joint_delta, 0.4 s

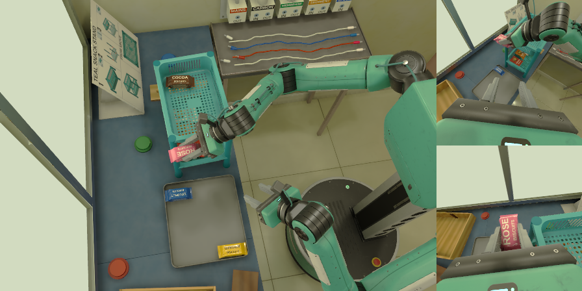R joints 60 26 -43 94 26 -79 -142, 795 -179 352, 80 4 -60, 5 -100 0, 35. L joints 60 16 -29 106 -118 94 -6, 633 25 444, 39 -64 -66, -89 -46 -9, 45. Torso joints 763. Base. Camera 832 318 1433, -12 -42 -90, -98 22 3

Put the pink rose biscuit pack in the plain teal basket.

R513586561535592470446499 L501500500500500501501500 B500500500
